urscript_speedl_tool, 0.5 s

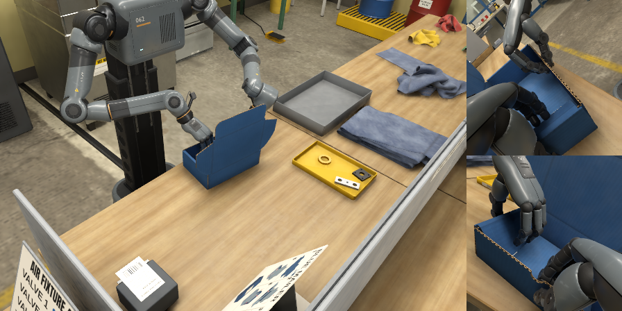R -57 929 1139, 15 97 21, 76 2 -65, 0, tips 17 40 122, 24 55 124, 6 52 124, -13 49 121. L 82 935 1166, 5 100 3, 80 -6 60, 48, tips 17 -15 123, 26 -79 125, 6 -81 125, -15 -78 121. Base. Camera 1804, 4 65 76, 100 -5 0

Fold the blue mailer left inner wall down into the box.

speedl(in_tool([0.000, 0.000, 0.000, 0.00, 0.00, 0.00]), a=5) # right
rq_move(254) # right
set_thumb([0.000, 0.000, 0.000]) # right
set_index([0.000, 0.000, 0.000]) # right
set_middle([0.000, 0.000, 0.000]) # right
set_ring([0.000, 0.000, 0.000]) # right
speedl(in_tool([0.002, 0.003, 0.025, -0.48, 0.00, 0.00]), a=5) # left
rq_move(135) # left
set_thumb([0.000, -0.011, 0.000]) # left
set_index([-0.001, 0.001, -0.002]) # left
set_middle([0.000, 0.000, 0.000]) # left
set_ring([0.001, 0.003, 0.000]) # left
set_base([0.000, 0.000, 0.000])
